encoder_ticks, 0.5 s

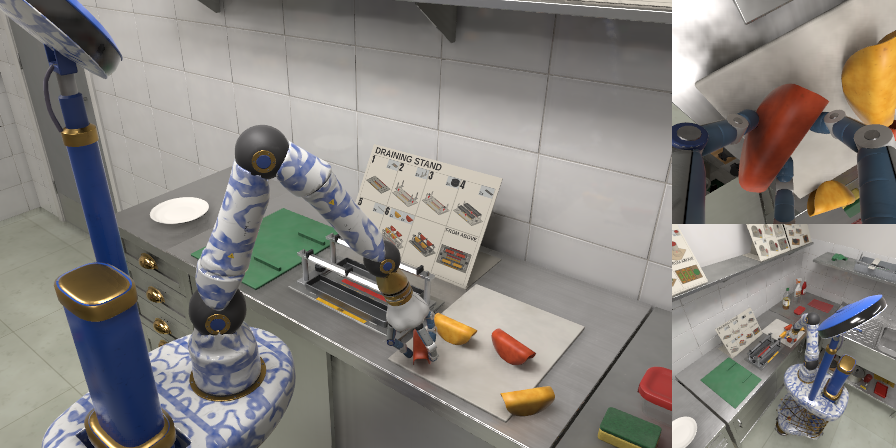R joints 38 14 -1 131 -7 13 21, 385 -269 946, 26 -25 -93, 55 -76 36, 49, tips 0 -34 147, 27 16 146, -27 17 146. Torso joints 549. Base. Camera -490 -858 1816, 64 61 -47, 67 -74 -4
2478,2211,2039,3541,1969,2201,2291,49,0,-34,147,27,16,146,-27,17,146,549,0,0,2048

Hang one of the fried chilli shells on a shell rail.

2466,2095,2060,3492,1983,2367,2291,33,0,-30,146,25,15,146,-25,15,146,549,0,0,2048
